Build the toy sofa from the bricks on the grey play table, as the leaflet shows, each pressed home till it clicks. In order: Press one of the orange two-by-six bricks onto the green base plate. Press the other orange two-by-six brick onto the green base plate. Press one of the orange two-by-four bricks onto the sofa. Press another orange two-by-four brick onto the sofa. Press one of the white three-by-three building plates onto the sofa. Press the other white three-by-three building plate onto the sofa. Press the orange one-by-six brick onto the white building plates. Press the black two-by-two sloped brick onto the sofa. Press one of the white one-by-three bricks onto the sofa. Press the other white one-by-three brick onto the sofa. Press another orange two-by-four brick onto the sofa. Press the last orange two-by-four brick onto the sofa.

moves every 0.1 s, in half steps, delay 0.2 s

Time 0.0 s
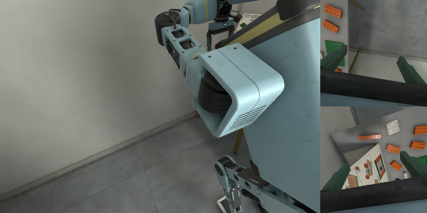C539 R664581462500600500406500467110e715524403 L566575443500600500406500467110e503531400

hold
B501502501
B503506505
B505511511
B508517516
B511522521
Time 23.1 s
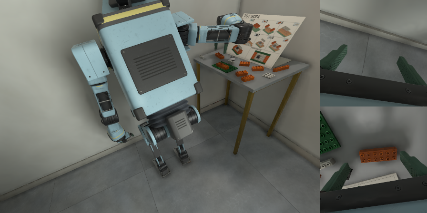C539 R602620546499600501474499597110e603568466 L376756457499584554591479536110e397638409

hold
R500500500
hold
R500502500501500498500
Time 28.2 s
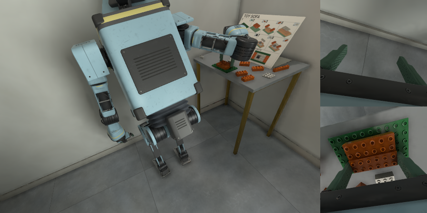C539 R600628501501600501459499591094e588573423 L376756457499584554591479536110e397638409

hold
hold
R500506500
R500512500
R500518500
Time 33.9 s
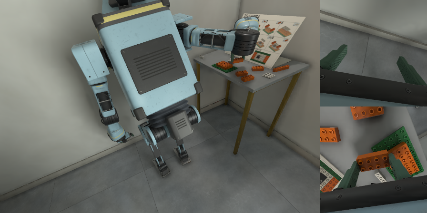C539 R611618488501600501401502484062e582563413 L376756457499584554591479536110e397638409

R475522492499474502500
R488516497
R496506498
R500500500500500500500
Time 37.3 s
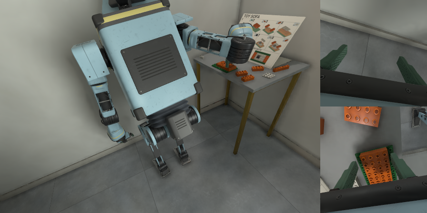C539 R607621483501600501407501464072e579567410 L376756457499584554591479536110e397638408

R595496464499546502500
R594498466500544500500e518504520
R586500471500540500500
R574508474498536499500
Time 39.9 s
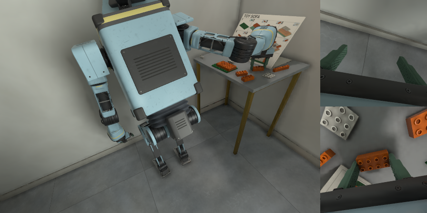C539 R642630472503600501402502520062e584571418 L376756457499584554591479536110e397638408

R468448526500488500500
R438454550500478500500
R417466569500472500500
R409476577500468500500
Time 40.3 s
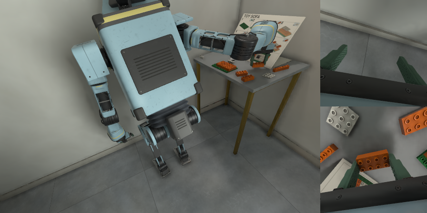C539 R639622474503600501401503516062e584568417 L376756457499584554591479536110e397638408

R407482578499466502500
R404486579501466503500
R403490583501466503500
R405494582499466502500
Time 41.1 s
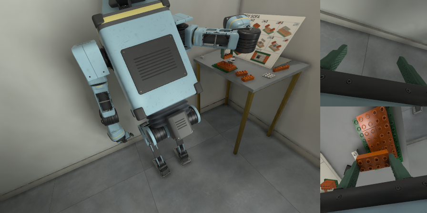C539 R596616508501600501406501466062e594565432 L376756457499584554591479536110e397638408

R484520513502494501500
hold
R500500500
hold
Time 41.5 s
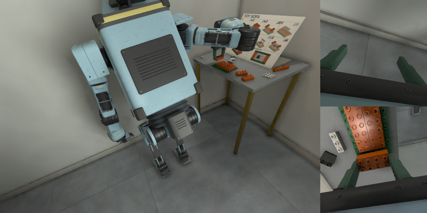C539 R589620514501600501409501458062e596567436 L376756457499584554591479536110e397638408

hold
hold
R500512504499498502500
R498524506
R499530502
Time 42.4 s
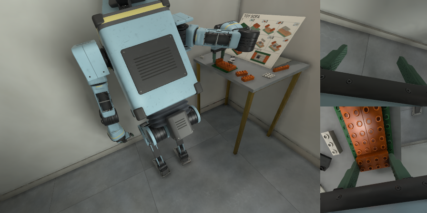C539 R589627514500600501409500458062e596569437 L376756457499584554591479536110e397638408

hold
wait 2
R500502500
hold
R500502500500502500500
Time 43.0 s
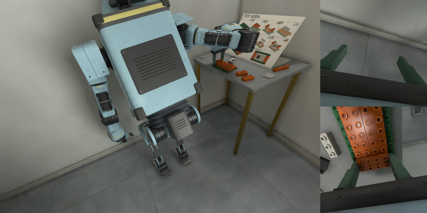C539 R589628514500600501409500458062e596569436 L376756457499584554591479536110e397638408

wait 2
R501506498
R501510498
R500514500
R500518500
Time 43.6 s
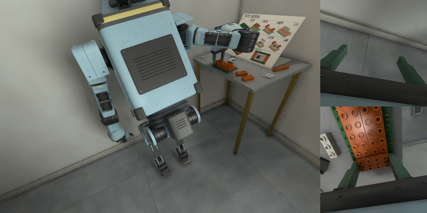C539 R589628514500600501409501458062e596569436 L376756457499584554591479536110e397638408

R500524500
R500526500
R501522498
hold
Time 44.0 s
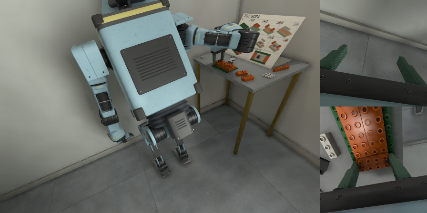C539 R589629514501600501409501458062e596569436 L376756457499584554591479536110e397638408

hold
R500512500
R501504498
R499500497
R500500500499500502510
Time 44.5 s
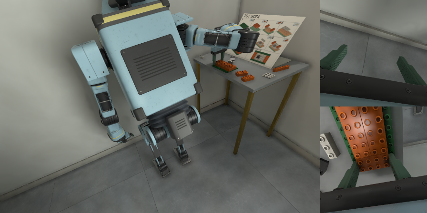C539 R589629514500600501409501458062e596569436 L376756457499584554591479536110e397638408

R500500500
hold
hold
R500494500
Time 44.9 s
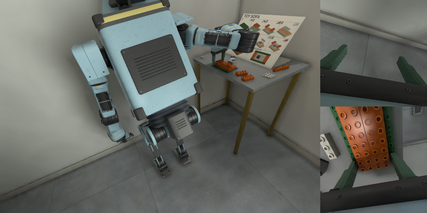C539 R589629514500600501409500458072e596569436 L376756457499584554591479536110e397638408

R502474501
R508452506
R534446532496498500500
R560452560494494500515
R564460590499486497500
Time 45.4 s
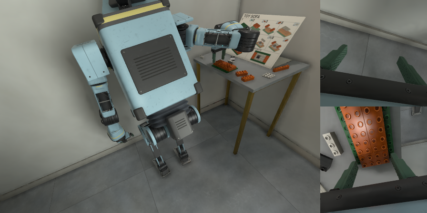C539 R591622515500600500409500458072e597567439 L376756457499584554591479536110e397638408

R552466609509478495500
R523472620518472492500
R501478628526468489500
R489482634530470491500
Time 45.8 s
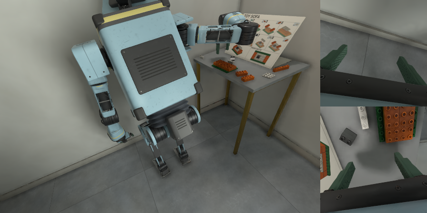C539 R603614535502600502415503447087e603565459 L376756457499584554591479536110e397638408

R494486634529476493500
R523490620517494496500
R555496603502512501500
R572504571490528504500e486472592
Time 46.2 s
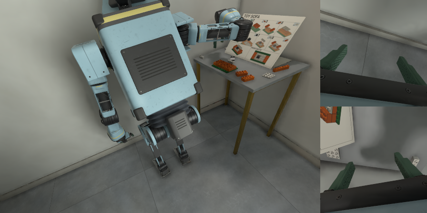C539 R602610563505597522427518434087e603564477 L376756457499584554591479536110e397638408

R577508539484536506500
R573516522482538508500
R561528515484532506500
R553536513486528507500
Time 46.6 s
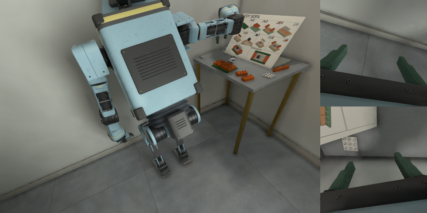C539 R617611577504599512414510449087e599559496 L376756457499584554591479536110e397638409

R544540510489524506500
R528546505492516503500
R516542502497508501500
R508522501
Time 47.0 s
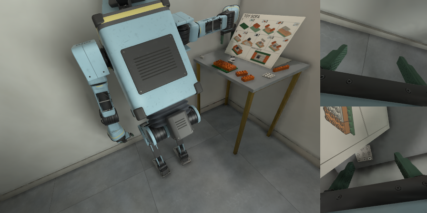C539 R628619580500600502406501467087e592557511 L376756457499584554591479536110e397638409

hold
R500500500501500498500
R500500500
hold
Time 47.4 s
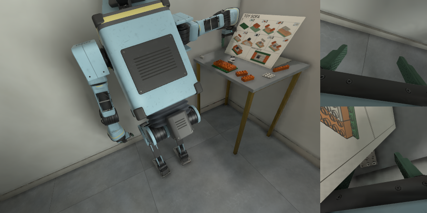C539 R629623580500600501405500469087e591557512 L376756457499584554591479536110e397638409

R502506501
R504516500
R506522500498500499500
R504522502
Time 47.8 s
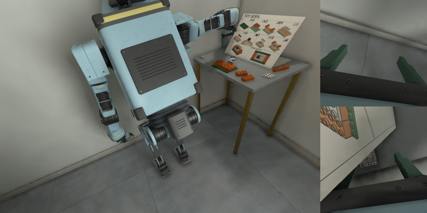C539 R629624580500600501405501469087e591557513 L376756457499584554591479536110e397638409

R502520501
R500520500
R500518500
hold
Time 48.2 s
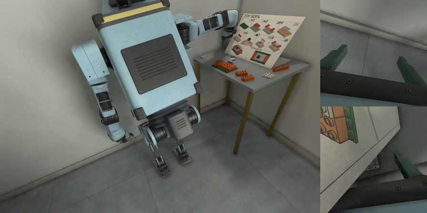C539 R630629580501600500405501469087e589558516 L376756457499584554591479536110e397638409

hold
hold
hold
R500500500500500500460
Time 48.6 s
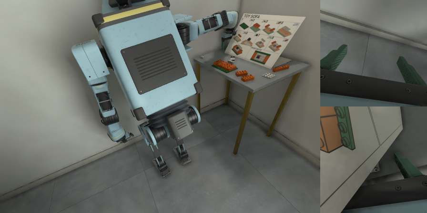C539 R630631580501600500405501469087e589558516 L376756457499584554591479536110e397638409

R500500500500500500460
R500500500500500500460
R500500500500500500460
R500500500500500500460
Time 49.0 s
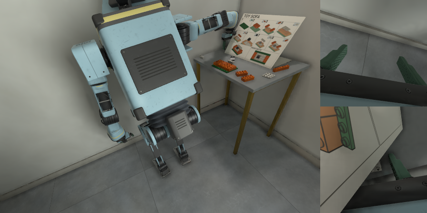C539 R630631580501600500405501469056e589558516 L376756457499584554591479536110e397638409

R500502500500500500490
R500502500500500500480
hold
hold
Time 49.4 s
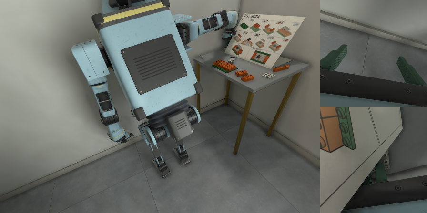C539 R630631580501600500405501469023e589558516 L376756457499584554591479536110e397638409

hold
hold
hold
R500496500
R498492499500502500500
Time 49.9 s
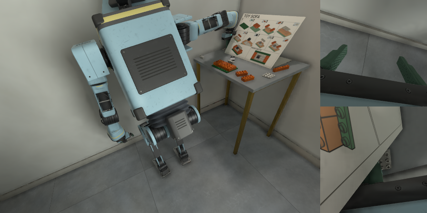C539 R630631580501600500405501469000e589558516 L376756457499584554591479536110e397638409

R488492493500506500500
R479498489502508501540
R483500493502506501540
R494500498499502502540
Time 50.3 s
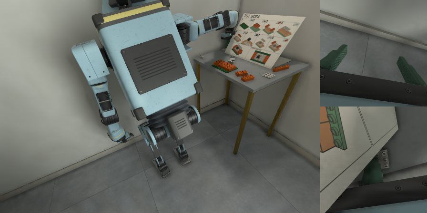C539 R628629579501600501404501471000e591558513 L376756457499584554591479536110e397638409

R497500501499500502539
hold
hold
hold
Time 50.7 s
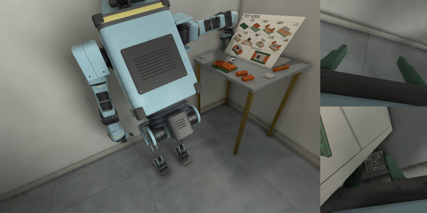C539 R626630579500600501404500473056e593558510 L376756457499584554591479536110e397638409

R500506500
R500510500
R502510501
R502508501
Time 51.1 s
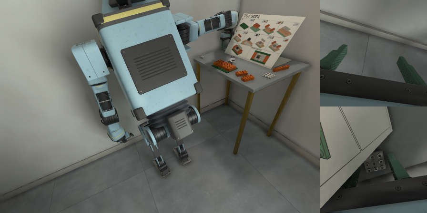C539 R626631578500600501404500473059e592558510 L376756457499584554591479536110e397638409

hold
hold
hold
R500500500500500500460
R500500500500500500460
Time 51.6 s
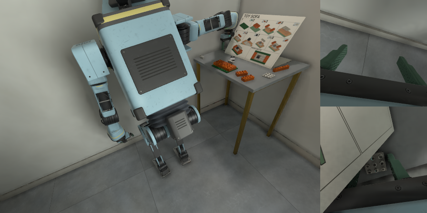C539 R627632579500600501404500473059e592558511 L376756457499584554591479536110e397638409

R500500500500500500460
R498500499498500499460
hold
hold
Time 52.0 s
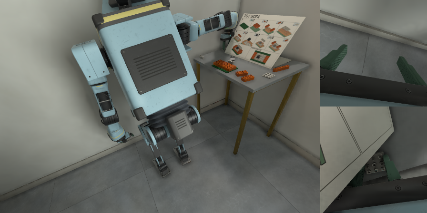C539 R627632578500600501404500473040e592558511 L376756457499584554591479536110e397638409

hold
hold
R500478500
R496456498500498500500
R477456488499490502500
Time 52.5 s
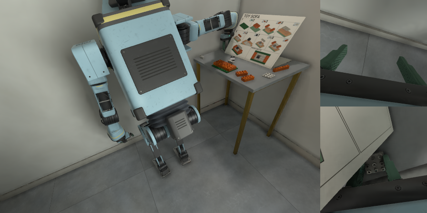C539 R626630579500600500404500473040e592558511 L376756457499584554591479536110e397638409

R453470478497478503500
R430488471497468503500
R414502462494462504500
R407508448494460504500
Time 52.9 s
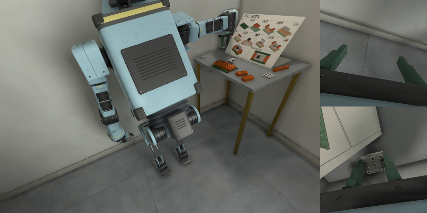C539 R617623575499600499409499459040e597560501 L376756457499584554591479536110e397638409

R409508434497460503500
R424502412501468503500
R446494395506478502500
R471486384511492500500e509522365
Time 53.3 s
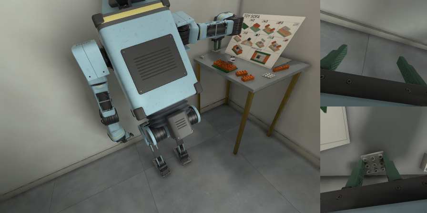C539 R600624563499600497422497437040e601563490 L376756457499584554591479536110e397638409

R487482380512502498500
R497478377512508498500
R502476377509512499500
R500474376504520500500
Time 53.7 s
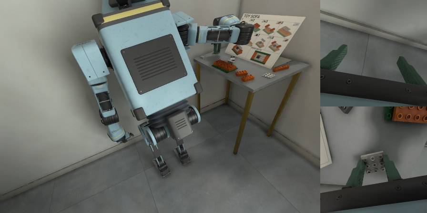C539 R595620535500600506424504435040e601569454 L376756457499584554591479536110e397638409

R494474380497526501500
R489488391490530502500
R487506408487532505500
R491528440490522504500
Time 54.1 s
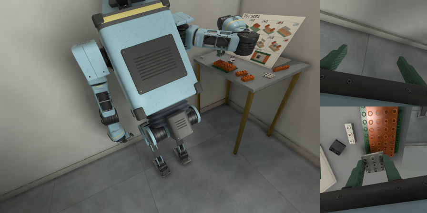C539 R594614510502600506414505449040e592570429 L376756457499584554591479536110e397638409

R494542472494510504500
R499530493
hold
hold
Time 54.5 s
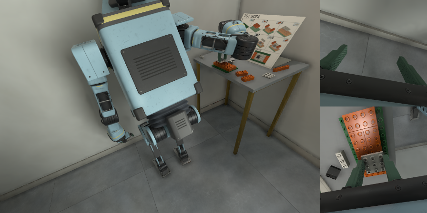C539 R593621502500600501409500458040e588571424 L376756457499584554591479536110e397638409

R500500500
R500502500
R502508501
R503514499
R502514501501502498500
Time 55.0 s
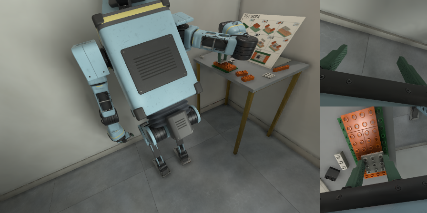C539 R593621502500600501409500458040e588572424 L376756457499584554591479536110e397638409

R500510500
hold
hold
R498502499500498500500
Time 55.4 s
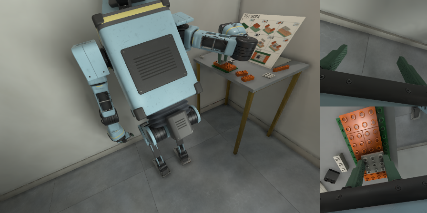C539 R593623502500600502409501459040e588572423 L376756457499584554591479536110e397638409

R497500501
R497500501
hold
hold
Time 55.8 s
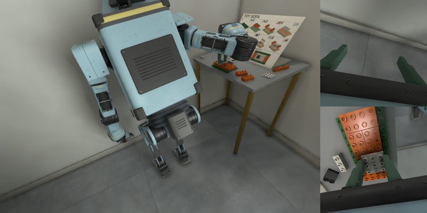C539 R593623502500600502409501458040e588572423 L376756457499584554591479536110e397638409

hold
R501500498
R503502499
hold
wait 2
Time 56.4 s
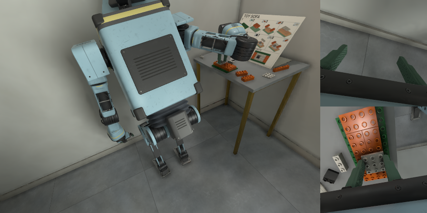C539 R593623502500600502409501458040e588572423 L376756457499584554591479536110e397638409

R500508500
R500514500
R500520500
R500524500
R500530500497500501500
R500532500
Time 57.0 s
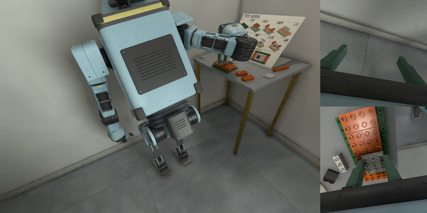C539 R593624502501600502409502458040e588573423 L376756457499584554591479536110e397638409

hold
hold
R500518500
R500506500
